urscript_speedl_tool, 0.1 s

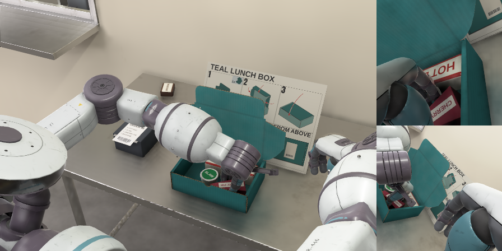R 296 760 765, -3 98 17, -24 -17 96, 40, tips 22 28 153, 30 88 155, 6 88 155. L 84 985 967, -16 99 2, 3 3 -100, 37, tips 21 -27 154, 30 -86 155, 6 -83 155. Base. Camera 1023, -3 61 79, 100 5 0

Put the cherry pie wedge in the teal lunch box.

speedl(in_tool([0.000, 0.000, 0.000, 0.00, 0.00, 0.00]), a=5) # right
rq_move(169) # right
set_thumb([0.000, 0.000, 0.000]) # right
set_index([0.000, 0.000, 0.000]) # right
set_middle([0.000, 0.000, 0.000]) # right
speedl(in_tool([0.000, 0.000, 0.000, 0.00, 0.00, 0.00]), a=5) # left
rq_move(171) # left
set_thumb([0.011, 0.015, 0.002]) # left
set_index([0.000, 0.000, 0.000]) # left
set_middle([0.000, 0.000, 0.000]) # left
set_base([0.000, 0.000, 0.00])
